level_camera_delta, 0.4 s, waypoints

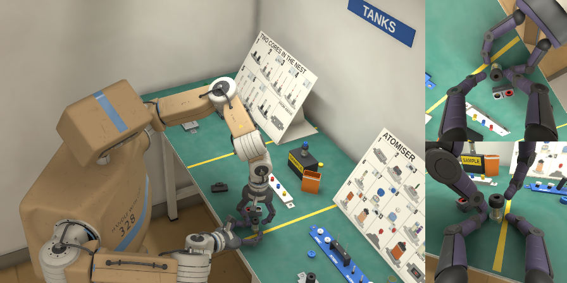R 124 1217 1080, 75 31 58, 61 0 -79, 33, tips 0 -25 146, 0 25 147. L 128 1176 1084, 0 100 0, -98 0 21, 35, tips 0 26 146, 0 -26 146. Base. Camera 1227, 0 62 78, 100 1 0

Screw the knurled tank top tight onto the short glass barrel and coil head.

R500500500500500500491t500505500i500495500 L500500500500500500491t500495500i500504500 B500500499
